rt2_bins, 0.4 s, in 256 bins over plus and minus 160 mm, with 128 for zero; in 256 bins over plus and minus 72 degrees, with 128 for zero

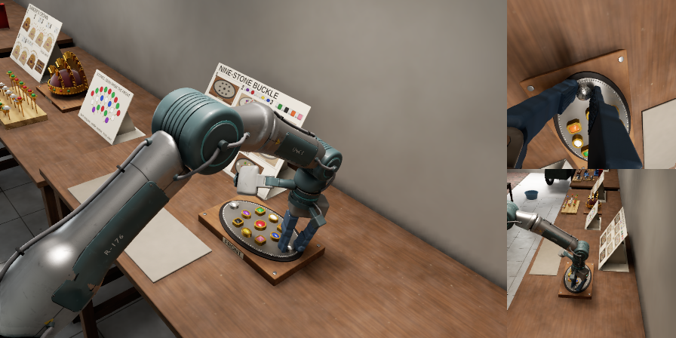R 662 -80 50, -14 13 -98, -69 70 19, 24. Base. Camera -77 -452 785, 71 46 -54, 58 -81 7

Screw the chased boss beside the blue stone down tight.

0 134 130 128 128 128 48 222 128 128 128
